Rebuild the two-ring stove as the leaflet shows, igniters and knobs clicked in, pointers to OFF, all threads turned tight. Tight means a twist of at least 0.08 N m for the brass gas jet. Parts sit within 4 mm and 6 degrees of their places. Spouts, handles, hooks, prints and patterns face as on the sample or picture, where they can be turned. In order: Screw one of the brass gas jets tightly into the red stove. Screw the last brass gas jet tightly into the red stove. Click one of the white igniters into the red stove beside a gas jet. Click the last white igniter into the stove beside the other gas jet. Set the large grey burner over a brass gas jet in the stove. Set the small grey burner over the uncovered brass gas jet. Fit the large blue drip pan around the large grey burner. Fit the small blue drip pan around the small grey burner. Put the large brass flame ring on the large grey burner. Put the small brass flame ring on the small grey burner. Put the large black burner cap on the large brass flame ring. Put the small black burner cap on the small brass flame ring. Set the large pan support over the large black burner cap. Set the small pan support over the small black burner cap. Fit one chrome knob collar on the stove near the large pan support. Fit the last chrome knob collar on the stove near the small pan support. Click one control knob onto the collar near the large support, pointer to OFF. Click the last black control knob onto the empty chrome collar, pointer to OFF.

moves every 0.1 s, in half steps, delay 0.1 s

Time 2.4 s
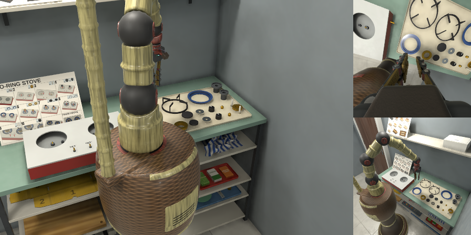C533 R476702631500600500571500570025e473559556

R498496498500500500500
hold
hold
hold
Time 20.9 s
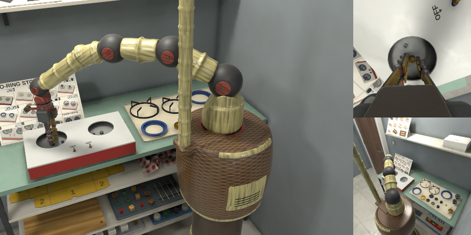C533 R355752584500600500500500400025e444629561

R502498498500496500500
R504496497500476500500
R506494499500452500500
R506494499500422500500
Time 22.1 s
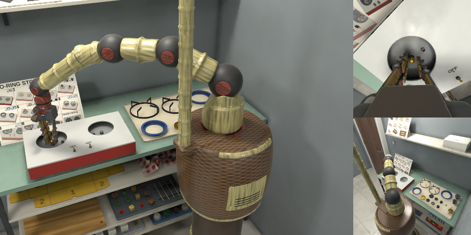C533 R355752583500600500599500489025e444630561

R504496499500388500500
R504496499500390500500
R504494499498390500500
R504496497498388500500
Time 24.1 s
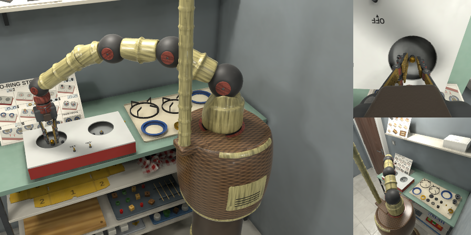C533 R355752583500600500416500445025e444630560

R504494499500464502500
R504496497500482502500
hold
R504496499500498500500
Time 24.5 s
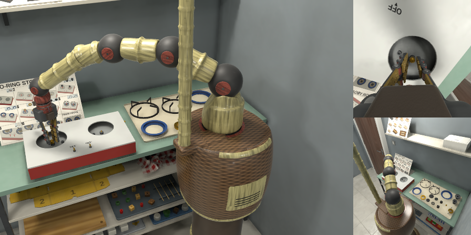C533 R355752583500600500435500424025e444629561

hold
hold
hold
R504494497500500500483
hold
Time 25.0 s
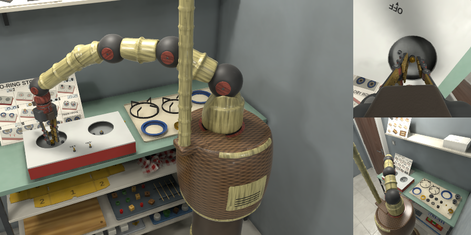C533 R355752584500600500436500423025e444629561

hold
R504496499
hold
hold
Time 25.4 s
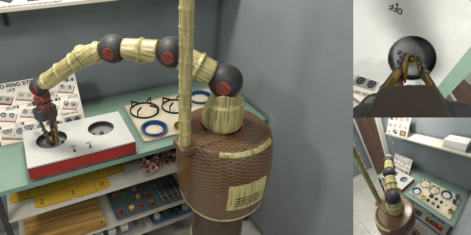C533 R355752583500600500436500423021e444630561

hold
hold
hold
hold
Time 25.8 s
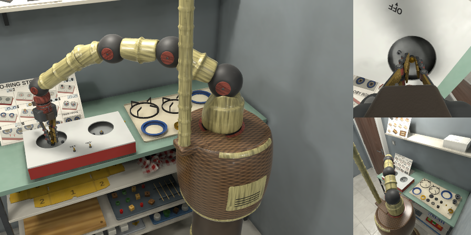C533 R354752583500600500436500423016e444630561

R506496501502514500500
R506496501502536500500
R506496501502564500500
R506496501502590498500
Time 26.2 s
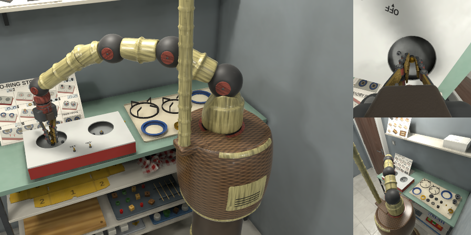C533 R354752583500600500429499430015e444629561

R506496501502606498500
R506496501502612498500
R506496501502612500500
R506496501502612498500
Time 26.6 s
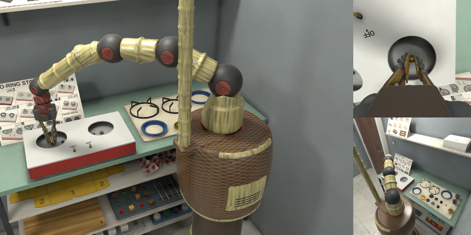C533 R354752583500600500401499490015e444629561

R506496501500614498500
R508496499500614498500
R508496499500612498500
R508496499502612498500
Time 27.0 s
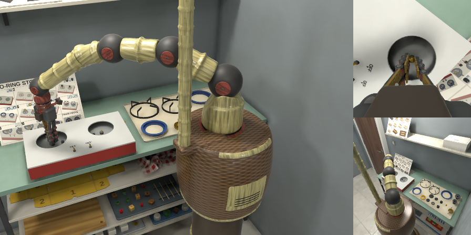C533 R354752583499600500422500562015e444629561

R508496499502612498500
R508496499500614498500
R508496499500614498500
R508496499500614500500
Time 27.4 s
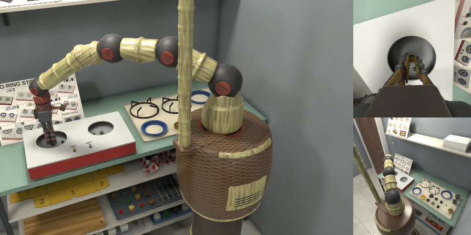C533 R354752584500600500487500599015e444629560

R508496499500612500500
R506496499500612500500
R506496497500612498500
R506496497500612498500
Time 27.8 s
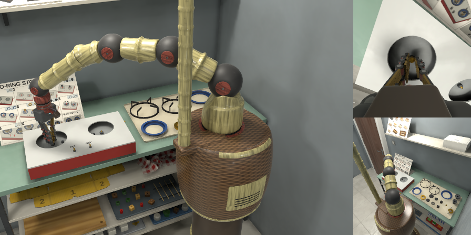C533 R354752584500600500560500580015e444629560

R506496497500612500500
R506496497500612500500
R506496499500612500500
R506496499500612500500
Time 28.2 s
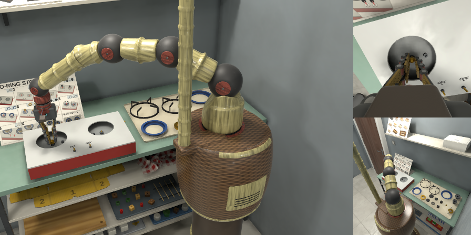C533 R355752584500600500599500514015e444629560

R506496499500612500500
R504496499500612500500
R504496499500612500500
R504496499502610500500
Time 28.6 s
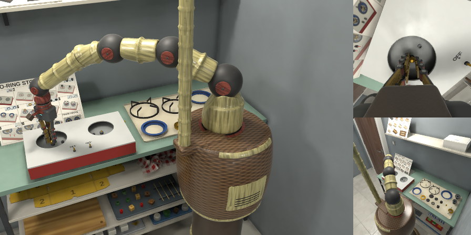C533 R355752583500600500580500441015e444629561

R504496499502602500500
R504496499500588500500
R504496499500568500500
R504496499500546500500
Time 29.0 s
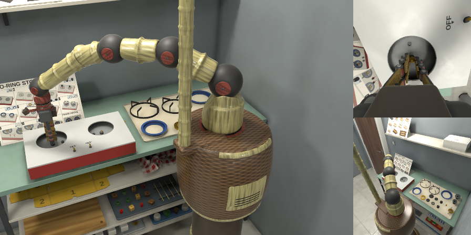C533 R355752583500600500523500403015e444629561

R506496499502528500510
hold
hold
hold
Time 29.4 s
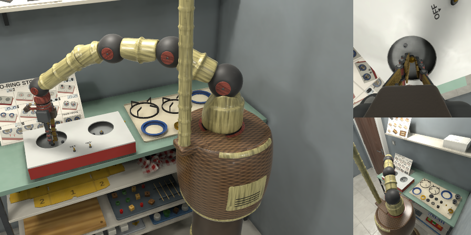C533 R354752583500600500499500400015e444629560

hold
R502494498
R502494498500488500500
R502496500500464500500
